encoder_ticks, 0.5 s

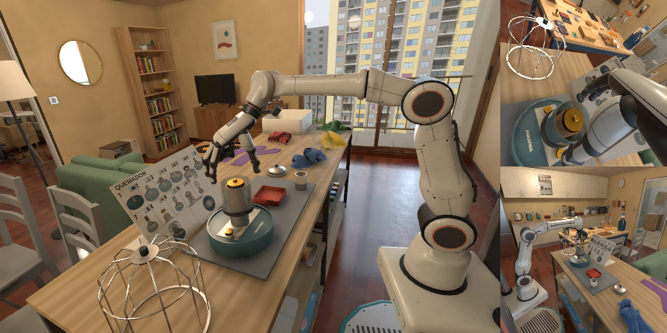R joints 15 10 78 4 75 -68, 666 -59 1083, 0 -2 -100, 90 44 -1, 126, tips 21 -7 177, 34 140 178, 9 140 178, -14 57 94, -30 55 84. Torso joints 367. Camera 455 656 1426, 20 -89 -40, -98 -18 -8
2220,2167,2939,2095,2906,1271,126,21,-7,177,34,140,178,9,140,178,-14,57,94,-30,55,84,367

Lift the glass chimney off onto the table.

2215,2172,2940,2103,2907,1263,124,21,-5,177,34,137,178,9,138,178,-14,57,94,-30,56,83,367
